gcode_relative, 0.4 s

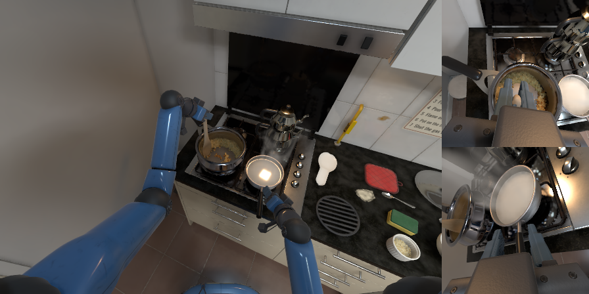R 463 -197 201, 82 8 -57, -32 -76 -56, 42. L 741 57 366, 54 -45 -71, -64 -77 0, 14. Base. Head 0 50. Camera 107 0 911, 64 0 -77, 0 -100 0

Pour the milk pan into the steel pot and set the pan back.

T2 G91 G1 X0.0 Y0.0 Z0.0 A0.0 B0.0 C0.0 S0.2
